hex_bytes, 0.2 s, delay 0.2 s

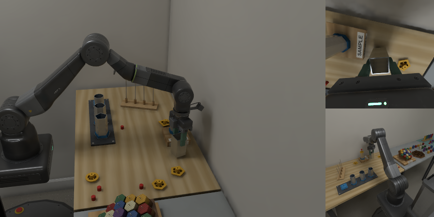R 99 791 1098, -1 100 0, 48 1 -87, 47. Base. Camera 1672, 2 50 86, 100 -4 0

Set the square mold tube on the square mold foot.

7996B366380480282CA88800800800
